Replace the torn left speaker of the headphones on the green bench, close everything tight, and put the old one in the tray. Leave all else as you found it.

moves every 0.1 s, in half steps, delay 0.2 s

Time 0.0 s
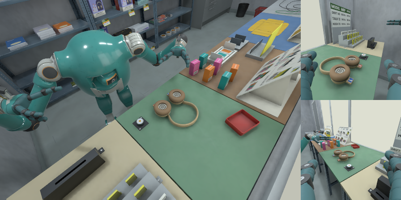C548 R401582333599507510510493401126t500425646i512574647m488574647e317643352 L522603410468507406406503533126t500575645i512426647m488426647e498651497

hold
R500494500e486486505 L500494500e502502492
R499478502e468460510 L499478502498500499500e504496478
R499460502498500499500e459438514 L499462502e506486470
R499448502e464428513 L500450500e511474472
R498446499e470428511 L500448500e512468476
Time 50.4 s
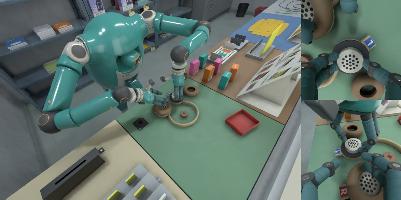C548 R505624371572555543553496416040t500471646i512528646m488529646e392605325 L524633379501600500501500600042t500530644i512470646m488472646e563578442

hold
L492502498499504502500
hold
hold
L492502498501500502500t500481495i500516497m500513497
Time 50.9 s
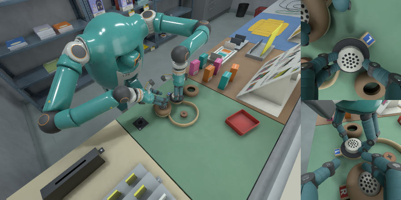C548 R505624371572555543553496416040t500471646i512528646m488528646e392605325 L524633379501600500507500600042t500530644i512470646m488473646e563578442

L492502498501498502500t500501500i500501500m500501500e499494498
Rm500511504 Lt500501500i500499500m500499500
L494500498t500502500i500498500m500498500
L498484499500498500500t500502500i500496500m500498500
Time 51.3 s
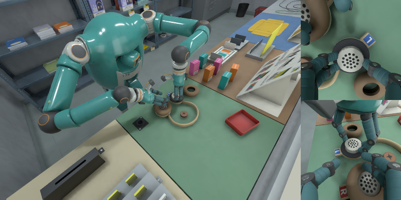C548 R505624371572555543553496416040t500471646i512528646m488529646e392605325 L524633379501600500505500600044t500531645i512469646m488472646e563577442

L505468503496488501500t500499500i500499500m500501500
Rm500511503 L520468511488468499500t500508500i500491500m500491500
L532478519482448499500t500517500i500483500m500482500
L536488522476434504500t500523501i500478500m500476500
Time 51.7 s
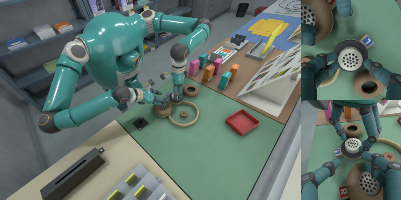C548 R505624371572555543553496416040t500471646i512528646m488528647e392605325 L524629379500600498502502600049t500534645i512466646m488469646e564575443

L538496522475428508500
L536500522475426510500
L532504521474426514500
L530506518473428518500
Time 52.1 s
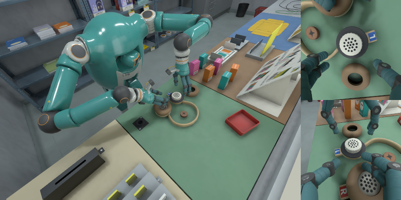C548 R505624371572555543553496416040t500471646i512528646m488529647e392605325 L530625384503598482457517589091t500555646i512446647m488447647e569575456

L532506519472428520500m500499500
L532508519471430524500
L532508519471432525500
L532506519472434530500e499504576
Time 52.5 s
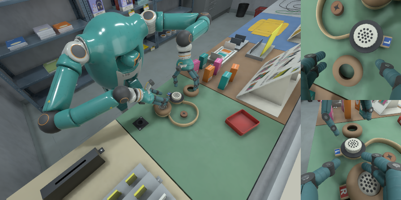C548 R505624371572555543553496416040t500471646i512528646m488529647e392605325 L537626388507593465416525549097t500557646i512443646m488444646e572577472

L530506518471438532500e496500573
Rm500510502 L523506514476450527500
L518506511482464520500
L512502503491480512500
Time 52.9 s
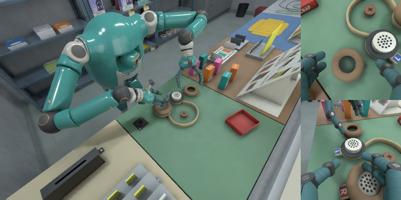C548 R505624371572555543553496416040t500471646i512528646m488529647e392605325 L543627392510586451401513504097t500557646i512443646m488443646e571579489

hold
R499532498m500509503
hold
hold
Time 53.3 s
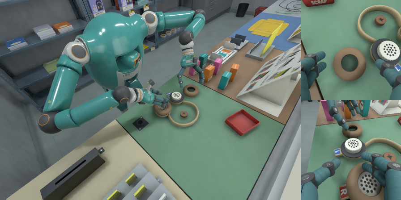C548 R505624372572555543554496416040t500471646i512528646m488529646e392605325 L545627393511582443402500480097t500557646i512443646m488443646e571579494

hold
Rm500509504 L503504497500500500500
L505506497
hold
Rm500509503
Rm500509503
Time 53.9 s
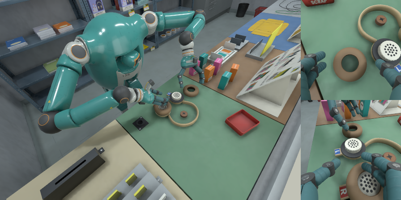C548 R505624371572555543554496416040t500471646i512528646m488528647e392605325 L546627393511582443402500480097t500557646i512443646m488443646e571579494

hold
L501508496
L501522496
L503532497
L503534497
L502534499t500492500i500509500m500509500
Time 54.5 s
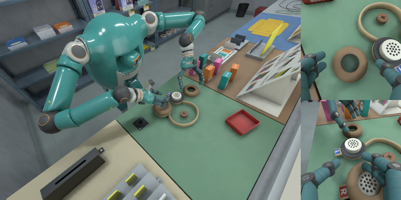C548 R505624371572555543554496416040t500471646i512528646m488528647e392605325 L546629393511582443402500480097t500557646i512443646m488443646e571581494

L502528499t500488500i500512500m500512500
L503518497i500512500m500512500
L503512497t500494500i500505500m500505500
Lt500501500i500504500m500506500
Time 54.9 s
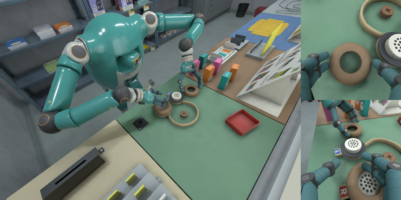C548 R505624371572555543554496416040t500471646i512528646m488528647e392605325 L546636393511582443402500480081t500549646i512452646m488451646e570584494

Lt500484499i500515499m500517499
Rm500508503 Lt500468495i500526497m500528497
Lt500463493i500527496m500530496
Lt500463492i500529494m500532494
